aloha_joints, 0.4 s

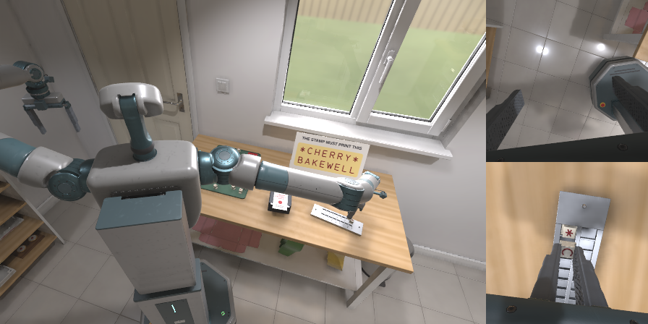R joints 103 114 -129 63 -82 63 -103, 95 -899 71, 0 0 -100, -79 61 0, 18. L joints -18 123 24 112 120 -81 32, 475 438 457, 0 0 -100, 0 -100 0, 128. Torso joints 795. Base. Camera -543 -174 1112, 72 -16 -67, -18 -98 4
[-0.316, 2.142, 0.419, 1.956, 2.093, -1.415, 0.555, 1.00, 1.798, 1.991, -2.249, 1.099, -1.429, 1.107, -1.804, 0.14, 0.795, 0.000, 0.000, 0.000]

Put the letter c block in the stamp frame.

[-0.315, 2.142, 0.419, 1.957, 2.093, -1.415, 0.556, 1.00, 1.803, 1.989, -2.265, 1.094, -1.428, 1.095, -1.806, 0.00, 0.795, 0.000, 0.000, 0.000]
